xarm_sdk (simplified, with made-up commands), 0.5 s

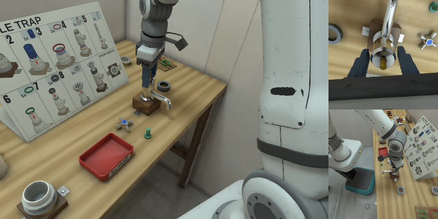R 556 -53 938, 0 0 -100, -62 78 0, 49. Camera 51 268 1332, 59 -47 -65, -53 -84 12
arm.set_servo_cartesian([556.0, -53.4, 938.4, 179.9, 0.1, -141.6])
arm.set_gripper_position(378)

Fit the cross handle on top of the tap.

arm.set_servo_cartesian([556.2, -53.4, 952.9, 179.9, 0.1, -141.8])
arm.set_gripper_position(417)
